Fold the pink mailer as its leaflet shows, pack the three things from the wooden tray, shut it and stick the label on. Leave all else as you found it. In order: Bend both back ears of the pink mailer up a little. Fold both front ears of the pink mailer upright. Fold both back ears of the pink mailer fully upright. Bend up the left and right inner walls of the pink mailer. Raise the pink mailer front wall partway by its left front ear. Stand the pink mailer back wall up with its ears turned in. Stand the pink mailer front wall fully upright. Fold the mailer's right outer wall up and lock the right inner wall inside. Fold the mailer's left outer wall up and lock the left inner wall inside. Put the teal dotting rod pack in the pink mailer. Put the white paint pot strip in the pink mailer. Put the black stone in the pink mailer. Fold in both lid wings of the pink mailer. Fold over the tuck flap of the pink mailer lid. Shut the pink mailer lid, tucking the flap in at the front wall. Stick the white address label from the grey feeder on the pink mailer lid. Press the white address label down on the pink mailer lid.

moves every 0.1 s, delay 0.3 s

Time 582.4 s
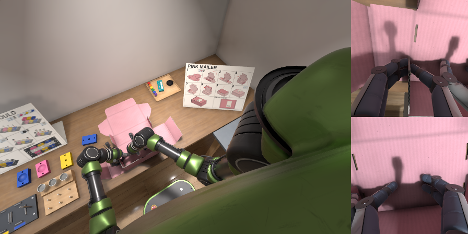C560 R445723322495598518587495550051t500466646i512533647m488533647e536655277 L421720305502600501586498551000t500507644i512491647m488493646e444655220

L502498502t500504500i500497500m500497500
L501494504499500501500t500506500i500497500m500497500
L495481513496500499500t500515501i500491499m500490500
L488467524493500497500t500517501i500493499m500491500
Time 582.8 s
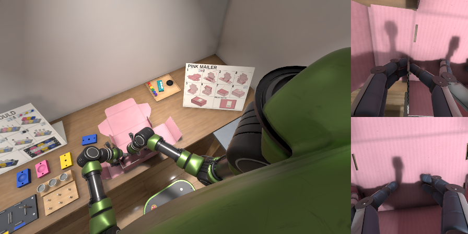C560 R445723321495598518586496550051t500466646i512533647m488533647e536655276 L421719305501600500586499551000t500507644i512488647m488490646e444655219

Rt500497500 L481458534491500495500t500515500m500493500
L477459540490500494500t500504500
L473468545492500495500
Rt500498501 L471479549494500496500
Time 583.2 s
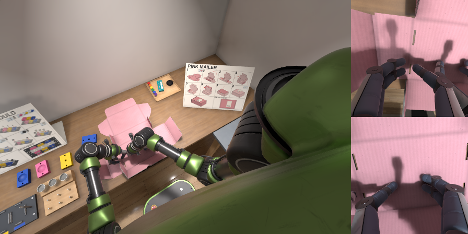C560 R445723321495598518586495550051t500466645i512533647m488533647e536655276 L420714308502600497586500551018t500518645i512482647m488483646e442655224

L469487552495500497500t500498500
L470494552496500498500
L476510542497500499500
L484525528
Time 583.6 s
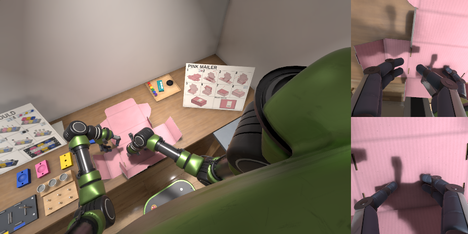C560 R445723321496598518586495550051t500466645i512533647m488533647e536655276 L411703323508599487586500551025t500522645i512480646m488480646e431650244

L492525513
Rt500497502
hold
hold
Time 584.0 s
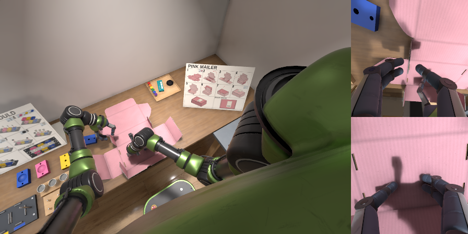C560 R445723321496598518586495550051t500466645i512533647m488533647e536655276 L402705338511598482586500551024t500521645i512480646m488480646e421639263

L501500500500500500500
hold
L500500500
hold
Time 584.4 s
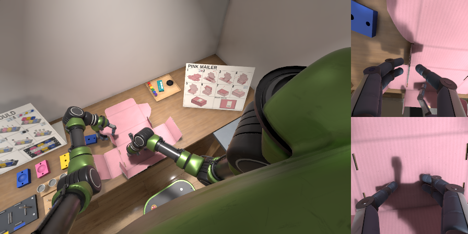C560 R445722321495598518586495550050t500466646i512533647m488533647e536655276 L401708339510598483586500551024t500521645i512480646m488480646e420638265

hold
Rt500497500
hold
L500499499
hold
Rt500497501
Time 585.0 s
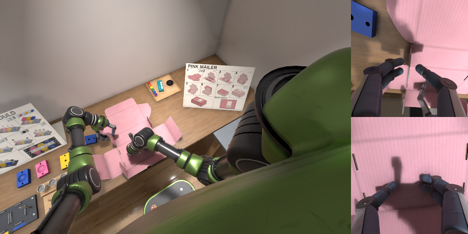C560 R445723321495598518586495550051t500466645i512533647m488533647e536655276 L401708339510598482586500551024t500521645i512480646m488480646e420638265

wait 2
L500504500500501500500t500496500i500505500m500504500
L501508500
L501508500m500504500
L501505500500501500500t500496500i500505500m500504500
L500501500i500505500m500504500
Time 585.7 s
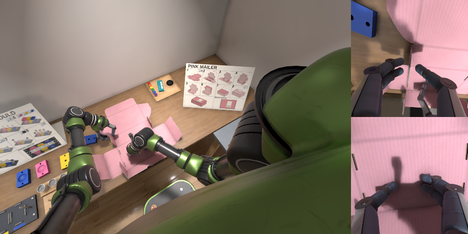C560 R445723321496598518586495550051t500466645i512533647m488533647e536655276 L401709339510598482586500551021t500520645i512482646m488481646e420638265

Lt500496500i500505500m500504500
Lt500496500i500505500m500504500
Li500505500m500504500
Lt500496500i500505500m500504500
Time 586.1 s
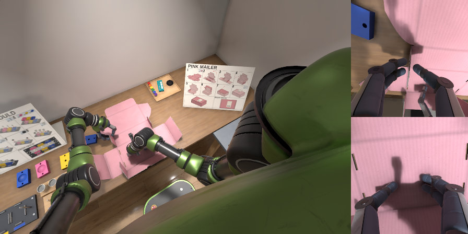C560 R445723321496598518586495550051t500466645i512533647m488533647e536655276 L401711339510598482587500550012t500515645i512487647m488486646e420637266

L501499498501500500500t500496500i500505500m500504500
L505495493506500503500i500504500m500504500
Rt500497502 L509490486512500507500t500501500i500500499m500505500
L513488480517500510500t500498499i500503498m500501499
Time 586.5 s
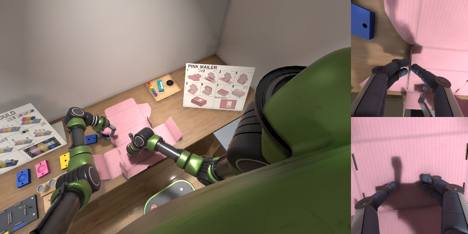C560 R445723321496598518586495550051t500466645i512533647m488533647e536655276 L401711339510598482587500550003t500511645i512492647m488490646e420637266

L514487476519500511500t500493497i500507497m500504498
Rt500496501 L515490475519500511500t500488494i500510496m500506496
L515493475519500511500t500487494i500510496m500507496
L516496475519500511500
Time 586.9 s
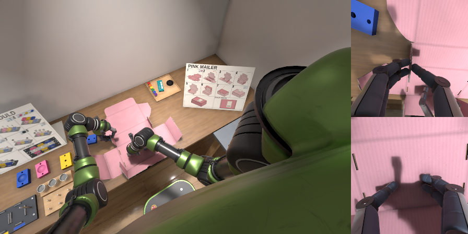C560 R445722321495598518586495550050t500466646i512533647m488533647e537655276 L404708335502600496587500550001t500511645i512493646m488493646e426645255

L516499475519500511500t500489495i500510496m500507497
L516502474518500511500
L516505474518500510500
L516509474516500509500
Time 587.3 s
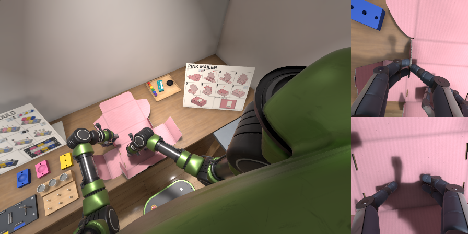C560 R445722321495598518586495550051t500466646i512533647m488533647e536655276 L408706328489598519587500550000t500509644i512494646m488494645e437653234

Rt500497500 L516513474514500508500
L515518474
L514521476
L510520483
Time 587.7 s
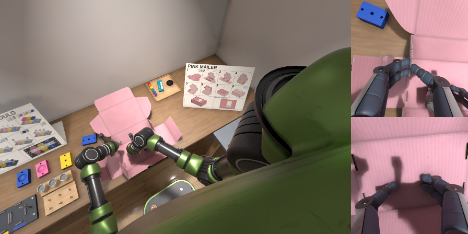C560 R445722321495598518586495551051t500466646i512533647m488533647e536655276 L413707320478589539586500550000t500509644i512494646m488494646e447655215

L505517491
Li500511495m500502499
L500507500
Rt500498501
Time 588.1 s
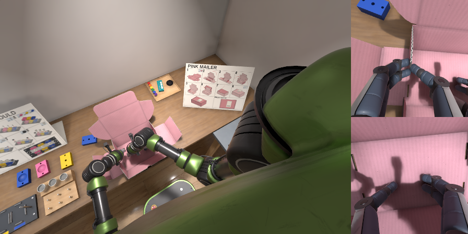C560 R445723321496598518586495550051t500465645i512533647m488533647e536655277 L417712314474586544586500551000t500509644i512494646m488497644e452654203

hold
hold
R500501500t500507501i500492500m500492500
R501494501501502498500t500511500i500488500m500488500
R508479503t500512500i500488500m500488500
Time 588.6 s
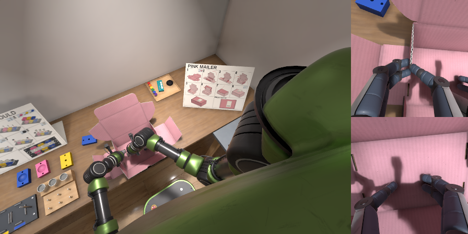C560 R445723321496598518586495550051t500465645i512533647m488533647e536655277 L417713313474586544586500551000t500508644i512494646m488497644e452654203

R515462505t500502500i500498500m500498500
R522450505500500500500t500506498i500495499m500495499 L500504501500501500500
R525447505t500503500i500497500m500498500
R531451505499500500500t500505499i500496499m500496499
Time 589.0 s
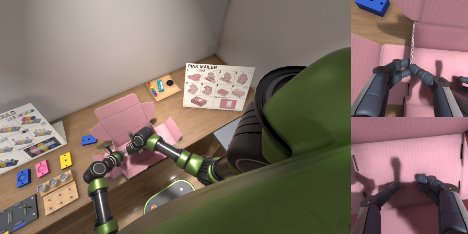C560 R446719321497598519587493549031t500475646i512523647m488523647e537655276 L417713313475586543586500551000t500508644i512494646m488496644e453654202

R537458506498500500500t500508498i500494498m500494498
R546471505497500501500t500501500i500499500m500499500 Li500512495m500501500
R553483505496499502500t500502500i500498500m500498500
R557495504496499502500t500497501i500502501m500502501
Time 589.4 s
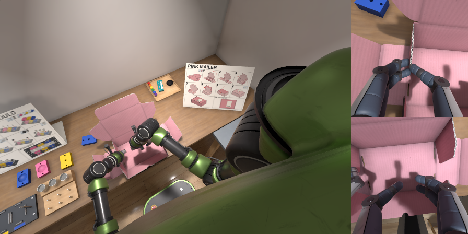C560 R455702323497598518587494549025t500479645i512520646m488520646e541655273 L417714313475586544587500550000t500508644i512494646m488496644e452654202

R554505505496499502500t500498501
R538523506497500501500i500502501
R521538506
R507534504
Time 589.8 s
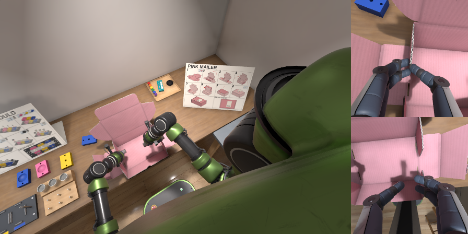C560 R473696325494599514587499550021t500481645i512518646m488519646e549655265 L417714313475586544587500550000t500508644i512494646m488496644e452654202

R502520502
hold
hold
hold
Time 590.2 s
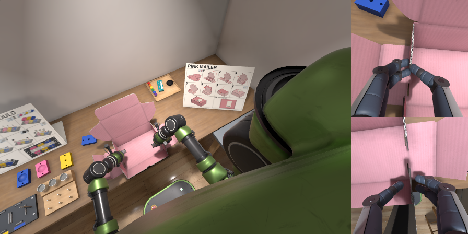C560 R480706327493599511587500550024t500479645i512520647m488519646e550654260 L417714313475586544587500550000t500508644i512493646m488496644e452654202

R497485504501500500500
R493473511502500501500
R486473524505500503500
R480484535507500504500
R475495543509500505500
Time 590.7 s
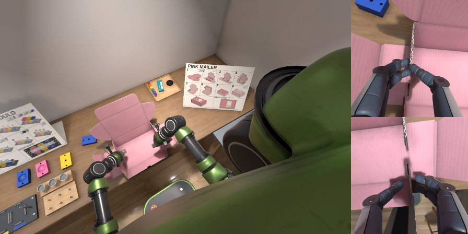C560 R480706327493599512587500550024t500479645i512520647m488519646e550654260 L417714313475586544587500550000t500508644i512493646m488496644e452654202

R474502545509500505500 Li500513494m500500501
R478516538507500504500
R483529529505500503500
R490527517
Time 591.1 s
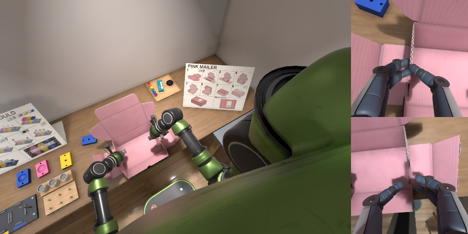C560 R474699337489598519587500550024t500479645i512520647m488519646e545655267 L417714313475586544587500550000t500508644i512493646m488496644e452654202

hold
hold
R501500499
hold
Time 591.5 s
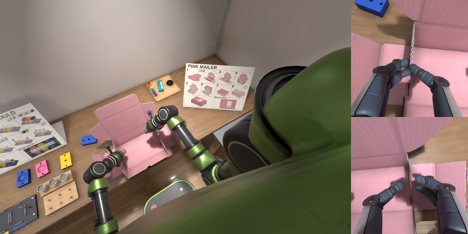C560 R468706349486596525587500550024t500479645i512520647m488519646e541655273 L417714313475586544587500550000t500508644i512494646m488496645e453654202

R501500499t500504500i500495500m500497500
R500503500t500505500m500496500
R499506501i500495500
R499506501t500505500i500494500m500496500
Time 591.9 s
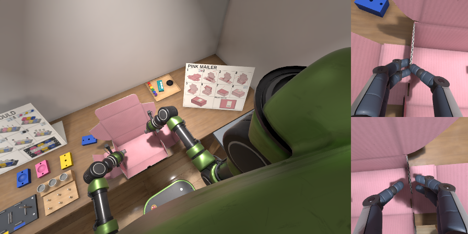C560 R467707349485596525587500550024t500479645i512520647m488519646e540655274 L417714313475586544587500550000t500508644i512494646m488496645e452654202

Rt500505500i500495500m500496500
R500501500i500494500m500496500
Rt500505500i500494499m500496500
Rt500505500i500494499m500496500
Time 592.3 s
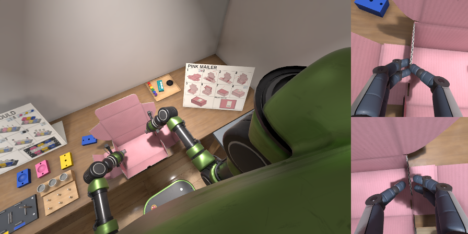C560 R467709350485596525587500550014t500484645i512515647m488516646e540655274 L417714313475586544587500550000t500508644i512494646m488496645e452654202

Rt500505500i500494500m500496500
Rt500505500i500498500m500496500
Rt500499500i500501500m500496501
Ri500500499m500496500
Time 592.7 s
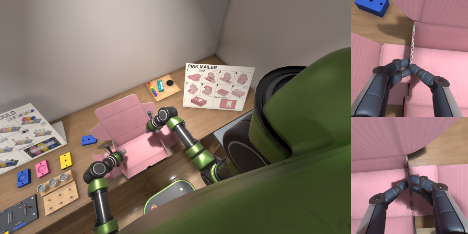C560 R467709350485596525587500550004t500490645i512509647m488511646e540655274 L417714313475586544587500550000t500508644i512494646m488496645e452654202

Rt500507497i500493497m500496498
Rt500519491i500485494m500489494
Rt500528483i500478489m500483490
Rt500528482i500477488m500480489
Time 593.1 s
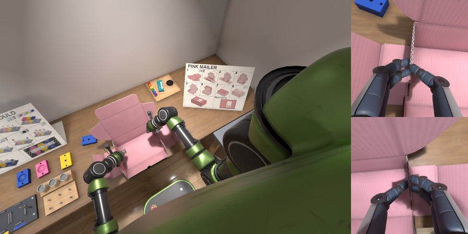C560 R467709350485596525587500550002t500490646i512509647m488508647e540655274 L417714313475586544587500550000t500508644i512494646m488496645e452654202

Rt500527483
Rt500526484i500476488
Lt500494497i500508496
Lt500499500i500502500
